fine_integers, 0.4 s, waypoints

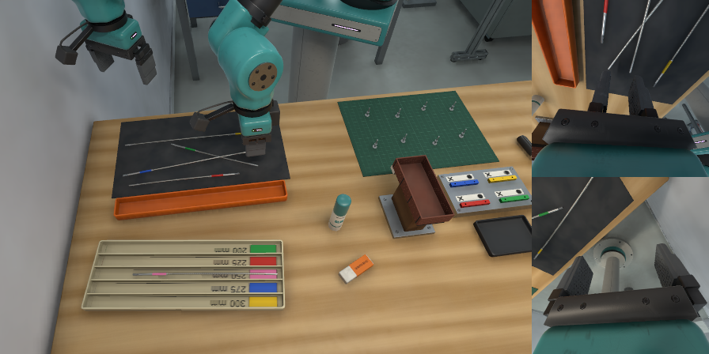R 688 -225 131, 0 0 -100, 0 -100 0, 94. L 714 65 52, 4 1 -100, -85 -53 -4, 29. Camera 1127 255 605, -52 -21 -83, -37 93 0
68824,-22533,13078,-31412,-2,5,9400,71374,6470,5243,-27250,15069,-414,2945

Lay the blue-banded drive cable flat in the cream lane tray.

68825,-22525,13079,-31415,-2,-2,9400,70072,5950,4243,-27340,15077,-284,2945
